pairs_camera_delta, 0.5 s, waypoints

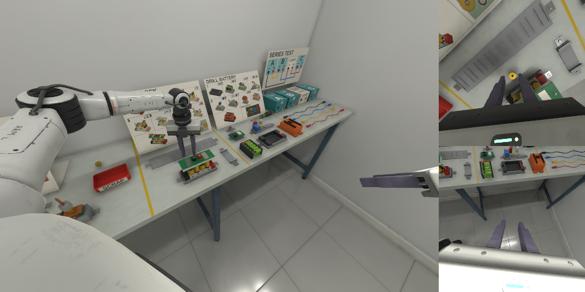R 423 96 400, -12 27 96, 98 -14 16, 36. L -140 34 674, 0 77 64, 100 -3 2, 37. Base. Head 27 40. Camera 513, 0 -77 -64

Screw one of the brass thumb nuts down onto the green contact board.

L: position x=+2 y=+28 z=+22 | base forward=+0 left=+0 turn_left=+0.0 | head pan=-0.1 tilt=+0.0
